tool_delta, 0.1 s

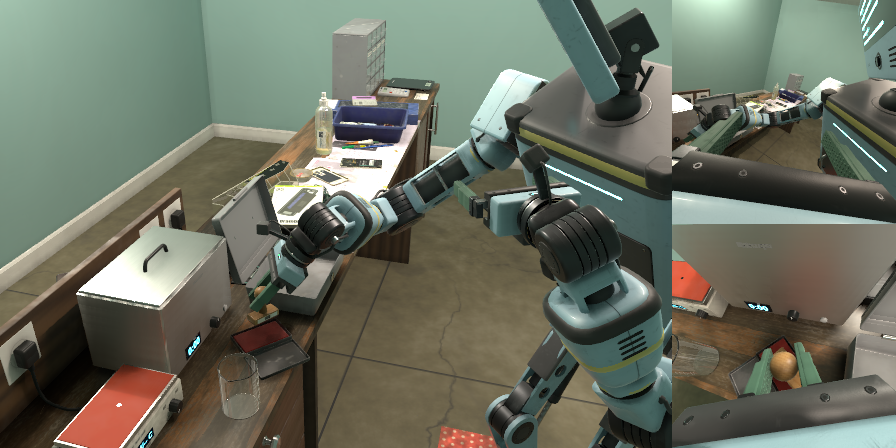R -159 720 1020, -64 76 -12, -17 1 98, 30. L 238 361 798, -17 9 98, 98 -5 18, 110. Camera 816, 0 47 88, 100 0 0

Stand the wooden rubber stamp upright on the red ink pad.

R497495507500500500470 L500500500
